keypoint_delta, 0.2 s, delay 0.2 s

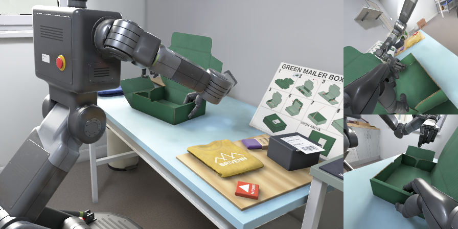R 89 466 1289, -35 89 -30, -76 -8 64, 7, tips 15 35 124, 21 56 124, 4 58 123, -12 54 121, -28 61 109. L -87 353 1451, 17 97 -17, -70 24 67, 27, tips 16 -17 107, 16 -76 107, 6 -44 74, -10 -41 66, -21 -39 60. Base. Camera 1253, 1 34 94, 100 -4 0

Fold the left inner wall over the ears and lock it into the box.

R504522499479488490490489483t502512496i500496499m500499500r500500499l501500500 L434481577529495472519485480t500500500i499500501m500500499r500500500l500500500 B500500500
